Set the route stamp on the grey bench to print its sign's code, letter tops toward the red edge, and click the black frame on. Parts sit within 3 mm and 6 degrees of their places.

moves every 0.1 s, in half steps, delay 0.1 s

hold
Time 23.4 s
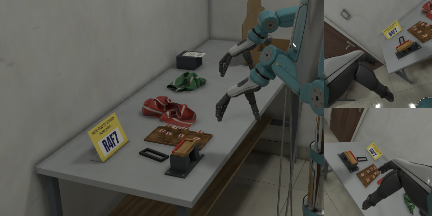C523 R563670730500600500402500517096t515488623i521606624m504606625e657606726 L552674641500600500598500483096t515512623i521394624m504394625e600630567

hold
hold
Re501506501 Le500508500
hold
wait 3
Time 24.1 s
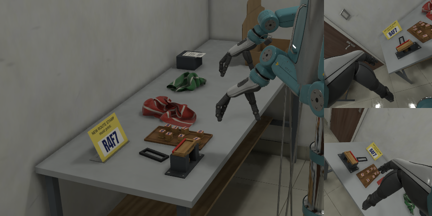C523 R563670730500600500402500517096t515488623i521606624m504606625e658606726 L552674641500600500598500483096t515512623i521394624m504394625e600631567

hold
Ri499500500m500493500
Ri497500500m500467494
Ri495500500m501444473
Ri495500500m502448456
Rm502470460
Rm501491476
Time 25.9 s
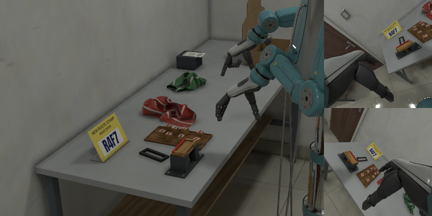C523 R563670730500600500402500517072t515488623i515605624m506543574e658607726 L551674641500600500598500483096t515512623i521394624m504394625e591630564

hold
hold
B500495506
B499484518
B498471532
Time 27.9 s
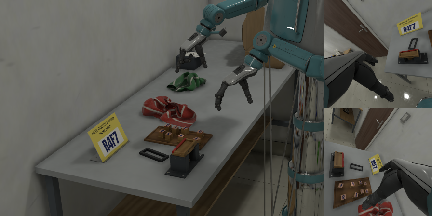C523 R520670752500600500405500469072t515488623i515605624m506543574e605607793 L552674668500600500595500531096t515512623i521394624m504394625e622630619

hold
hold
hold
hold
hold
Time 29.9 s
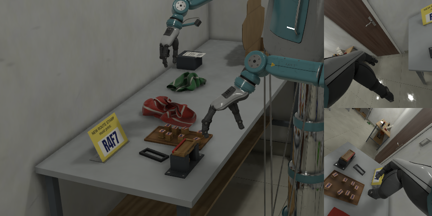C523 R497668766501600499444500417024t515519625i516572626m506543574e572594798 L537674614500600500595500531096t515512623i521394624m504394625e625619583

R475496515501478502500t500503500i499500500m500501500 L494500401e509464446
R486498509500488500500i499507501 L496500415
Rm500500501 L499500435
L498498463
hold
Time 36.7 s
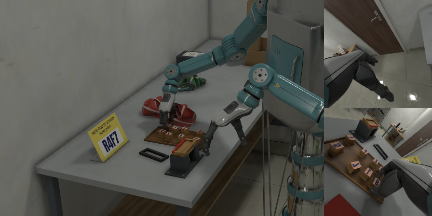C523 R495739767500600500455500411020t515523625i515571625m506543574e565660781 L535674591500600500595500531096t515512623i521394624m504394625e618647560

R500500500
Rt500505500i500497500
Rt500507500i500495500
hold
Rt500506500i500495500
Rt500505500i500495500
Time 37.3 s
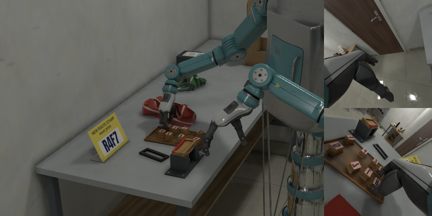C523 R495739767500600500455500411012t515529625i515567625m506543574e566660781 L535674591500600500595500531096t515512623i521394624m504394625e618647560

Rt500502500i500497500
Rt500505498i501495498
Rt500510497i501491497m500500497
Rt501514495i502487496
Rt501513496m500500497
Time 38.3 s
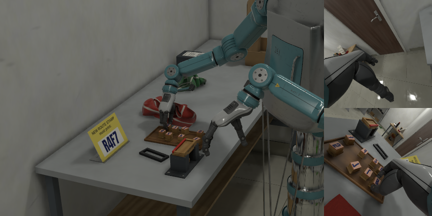C523 R495738767500600500455500411008t515532624i516565625m506543568e566660781 L535674591500600500595500531096t515512623i521394624m504394625e618647560

R501448497500498500500
R505424484500488500500
R510410467500476500500m500500497
R514408449500464500500
R518418435500454500500
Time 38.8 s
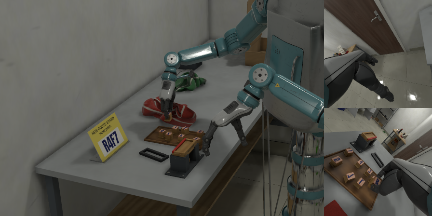C523 R497719761500600501469501405008t515532624i516565625m506543564e569654790 L535674591500600500595500531096t515512623i521394624m504394625e618647560

R520444423497446499500m500501499
R525470418497440499500
R525488413499438498500
R523496414500440500500
R523500414500440500500
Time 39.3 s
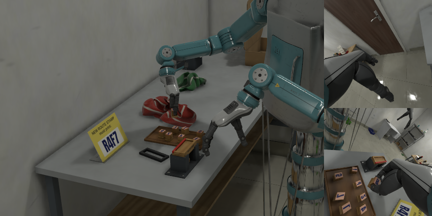C523 R503711739500600501522501403008t515532624i516565625m506544563e560655784 L535674591500600500595500531096t515512623i521394624m504394625e618647560

R525500413499440498500
R525500413499440498500
R523500414500440500500
R523500414498440501500
R523500418500442500500
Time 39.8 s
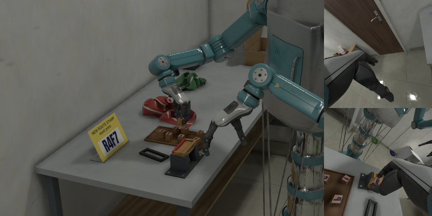C523 R509711716499600500571501429008t515532624i516565625m506544563e549658768 L535674591500600500595500531096t515512623i521394624m504394625e618647560

R522500427499448498500
R517504439499458498500
R512518460500474500500
R505528484500488500500
R501526497
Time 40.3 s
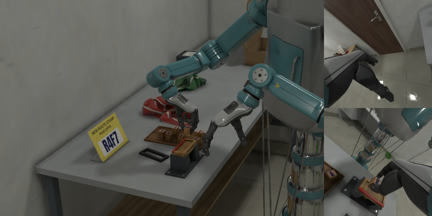C523 R513714703500600500590500456008t515532624i516565625m506544563e543659754 L535674591500600500595500531096t515512623i521394624m504394625e618647560

R500518500
R500512500
R500508500t502512497m500501500
hold
R500502500
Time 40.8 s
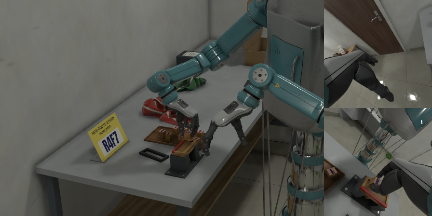C523 R513717703500600500590500456009t516531624i516565625m506545563e543660753 L535674591500600500595500531096t515512623i521394624m504394625e618647560

hold
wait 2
R501502502
R499504504
R498508507
R498508505
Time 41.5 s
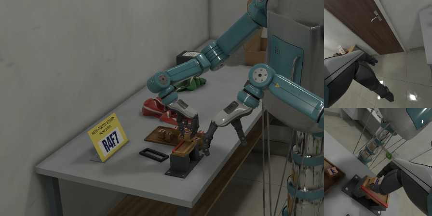C523 R513718704500600500590500456009t516532624i516565625m506545563e543660754 L535674591500600500595500531096t515512623i521394624m504394625e618647560

R501508502
R500508500500498500500
R500508500
R500508500
R501506502
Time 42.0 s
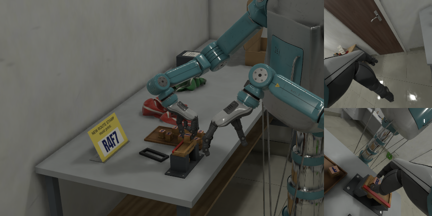C523 R513720704500600500590500457009t516532624i516565625m506545563e543660753 L535674591500600500595500531096t515512623i521394624m504394625e618647560

R501506502
R501506502
hold
hold
hold
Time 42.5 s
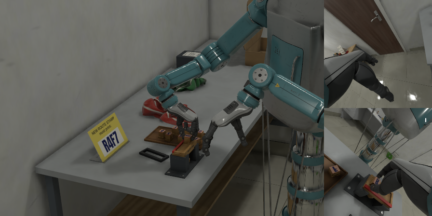C523 R513721704500600500590500456010t516530624i516566625m506545563e544660753 L535674591500600500595500531096t515512623i521394624m504394625e618647560

R500502500t501506498i501494498
Rt499500500i500499500
Rt500499500i500501500
Rt500498500i500502500
Rt500498500i500502500
R500500500t500497500i500503500
Rt500493500i500505500m500499504
Rt500494500i500503500m500498507
Rm500498507
Rm500499507
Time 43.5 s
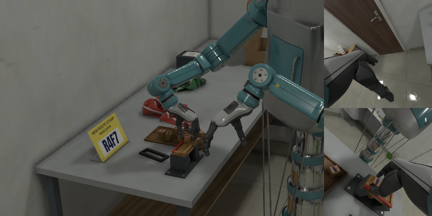C523 R513721704500600500590500456019t515523624i515572625m506544568e544660753 L535674591500600500595500531096t515512623i521394624m504394625e618647560

R500486500m500500505
R499464503500502500500
R493458515500516500500
R481472538500536500500
R473490556500550500500
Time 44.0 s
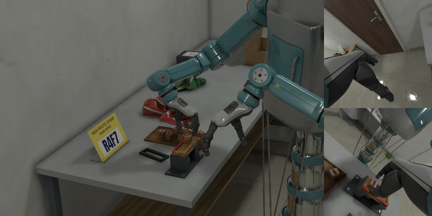C523 R512715706500600500586500449020t515523624i516572625m506543574e545659759 L535674591500600500595500531096t515512623i521394624m504394625e618647560

R469498563500556500500
R469500563500558500500
R468500562500560500500
R466502562500558500500
R469500563500558500500
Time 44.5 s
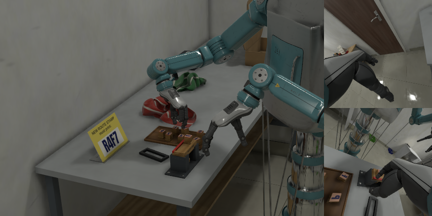C523 R504714723500600500549500413020t515523624i516572625m506543574e552658773 L535674591500600500595500531096t515512623i521394624m504394625e618647560

R469500563501558502500
R468500562501558502500
R468500562500558500500
R469502563500558500500
R468506562501558502500
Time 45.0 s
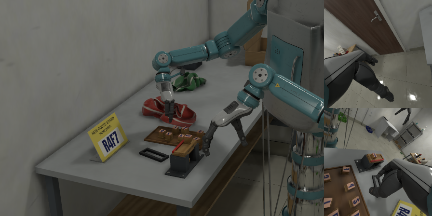C523 R495714740500600500497500400020t515523624i516572625m506543574e560656782 L535674591500600500595500531096t515512623i521394624m504394625e618647560

R470514561501556502500
R473522556500552500500
R476528548500544500500
R481532532501532502500
R493536515
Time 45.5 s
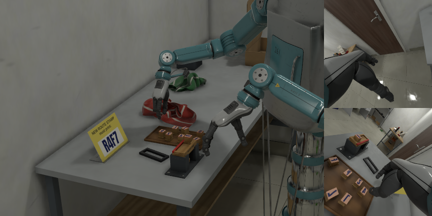C523 R488719754500600500452500412020t515523624i516572625m506543574e565657785 L535674591500600500595500531096t515512623i521394624m504394625e618647560

R499532504500504500500
R500522500
R499514498
R499508498
R500506500
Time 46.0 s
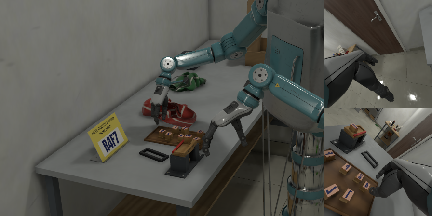C523 R487726755500600500449500414020t515523624i516572625m506543574e565659782 L535674591500600500595500531096t515512623i521394624m504394625e618647560

hold
hold
hold
R504520499
R508540497
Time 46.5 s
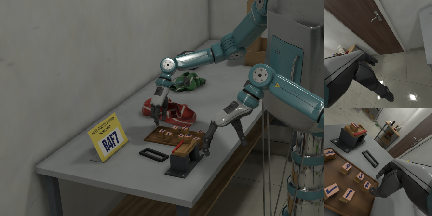C523 R488728755500600500449500414020t515523624i516572625m506543574e565660781 L535674591500600500595500531096t515512623i521394624m504394625e618647560

R507548496
R503544497
R501536497
R502526499
R500514500
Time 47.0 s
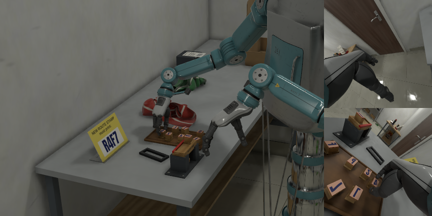C523 R489738754500600500449500414020t515523624i516572625m506543574e563663776 L535674591500600500595500531096t515512623i521394624m504394625e618647560

hold
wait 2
Rt500505500i500496500
hold
Rt500505500
Rt500505500i500496500
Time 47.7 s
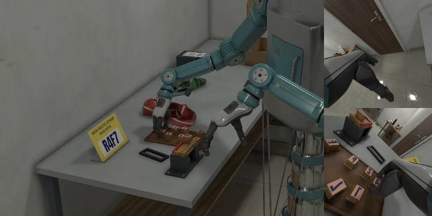C523 R489739755500600500449500414015t515526624i516569625m506543574e563663776 L535674591500600500595500531096t515512623i521394624m504394625e618647560

Rt500504500i500496500
Rt500504500i500496500
Rt500500499i500499500
Rt500505498i500495498
Rt500510497i501490497m500500497
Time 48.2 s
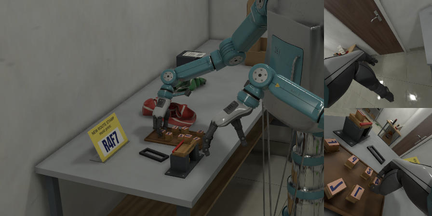C523 R489739755500600500449500414011t515529624i516566626m506543574e563663776 L535674591500600500595500531096t515512623i521394624m504394625e618647560

Rt501513497i502488497
Rm500500497
Ri501489497m500500497
Rm500500497
Rm500500497
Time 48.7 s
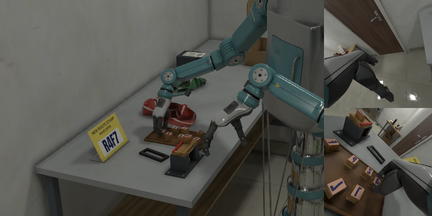C523 R489739755500600500449500414008t515531624i516565625m506543570e563663776 L535674591500600500595500531096t515512623i521394624m504394625e618647560

hold
R500486500m500500497
R500462500
R502436495500508500500
R508418480500516500500i502488497m500501498
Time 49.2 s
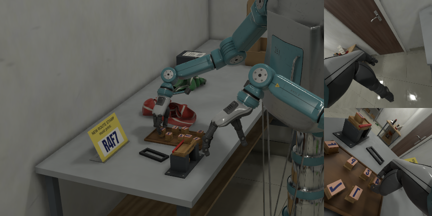C523 R489733754500600500448500414008t515531624i515565625m507543565e566661780 L535674591500600500595500531096t515512623i521394624m504394625e618647560

R515410463500528500500
R520410447500538500500
R524428435500546500500m500501498
R527456425497554499500
R529478418497558499500
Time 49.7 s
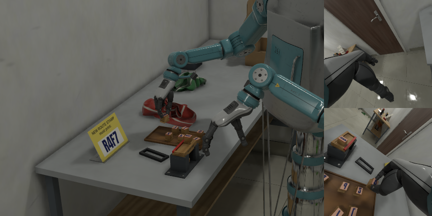C523 R494713742500600501424501435009t515531624i515564625m507545563e577661786 L535674591500600500595500531096t515512623i521394624m504394625e618647560

R529490418498560501500e539568423
R528498421501562502500
R528500421500562500500
R528498421500560500500
R530500422500560500500
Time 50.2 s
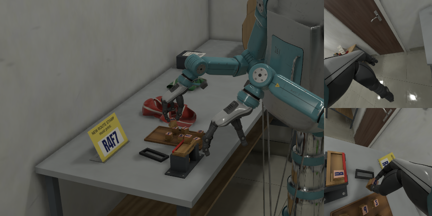C523 R501711721501600500401501485009t515531624i515564625m507545562e586677761 L535674591500600500595500531096t515512623i521394624m504394625e618647560

R529498423501558502500e505524403
R529492423503558501500e480510429
R525496432502552499500e468502443
R519504445500544500500e479502444
R512516462500530500500e489500461
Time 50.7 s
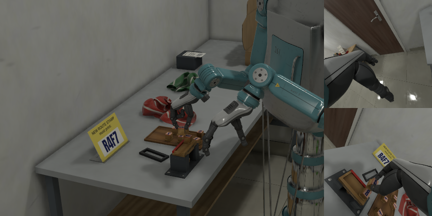C523 R509710701501600500406501535009t515531624i515564625m507545562e583681741 L535674591500600500595500531096t515512623i521394624m504394625e618647560

R506528481e489498493
R501532497500502500500e487498517
R499526503e488498521
R498514501e489498517
R500508500e489496512
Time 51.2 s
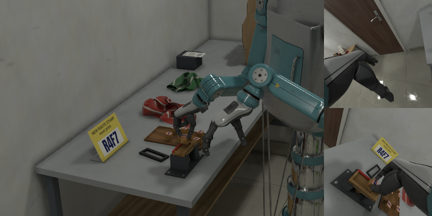C523 R510716698500600500410500544009t515531624i515564625m507545562e580680742 L535674591500600500595500531096t515512623i521394624m504394625e618647560

R501506502e492498509
Re496498506
hold
hold
hold
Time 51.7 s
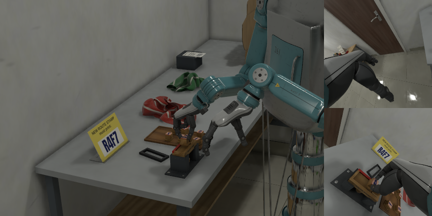C523 R510717698500600500410500543009t515531624i515564625m507545562e579680743 L535674591500600500595500531096t515512623i521394624m504394625e618647560

R502500499
R504496501500502500500
R507494502
R504498501
R500504500
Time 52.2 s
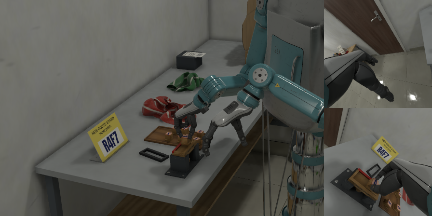C523 R511717698500600500410500544009t515531624i515564625m507545562e579680743 L535674591500600500595500531096t515512623i521394624m504394625e618647560

R500508500
R500508500
R501508502e496498508
R501508504e491498511
R501506504e494498508
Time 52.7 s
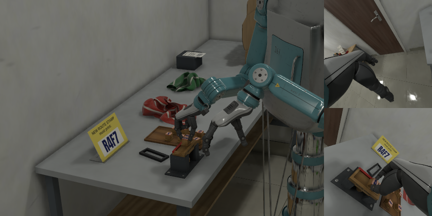C523 R511719698500600500410500544009t515531624i515564625m507545562e579680745 L535674591500600500595500531096t515512623i521394624m504394625e618647560

R501506502
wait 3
Rt500507498i501493498
Rt500502500i500498500
Rt500499500i500501500
Rt500499500i500502500
